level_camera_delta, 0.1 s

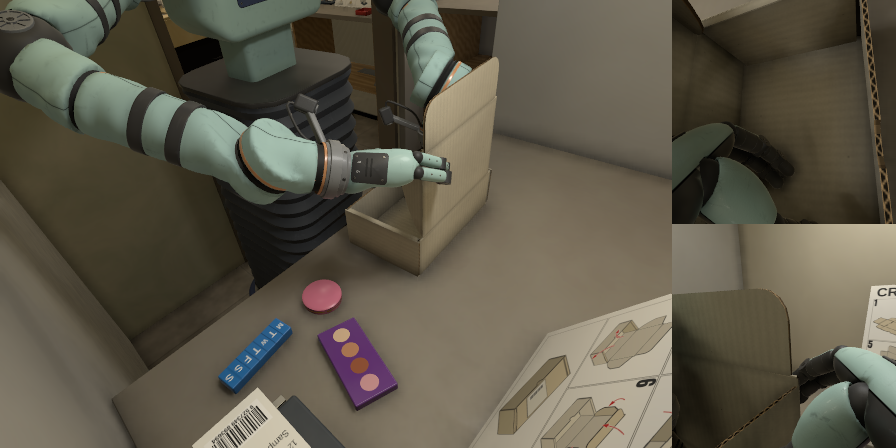R 76 280 425, 55 59 58, 81 -23 -54, 44, tips 13 8 104, 17 66 105, 5 63 105. L 111 420 553, -1 88 48, -3 -48 88, 40, tips 13 -13 105, 18 -65 105, 3 -65 105. Base. Camera 1286, -8 63 77, 99 12 0

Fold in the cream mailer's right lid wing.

R484498490485515497516t500492499i500505500m499508501 L500507503502500500512t500500500i500475498m500500500 B500500500
